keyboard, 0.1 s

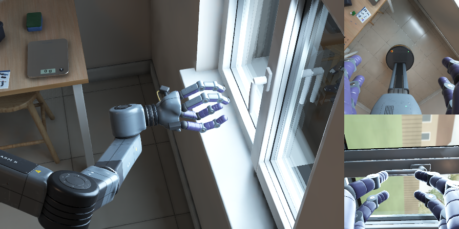R 138 1170 1050, 98 0 22, 0 -100 -1, 50, tips 22 -35 176, 22 35 176, -22 35 176, -22 -37 176. L -501 861 1182, 0 100 0, 85 0 -53, 151, tips 22 88 176, 22 -88 176, -22 -88 176, -22 88 176. Camera 2431, 0 76 65, 100 -1 0

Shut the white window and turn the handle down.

R> w1 x1
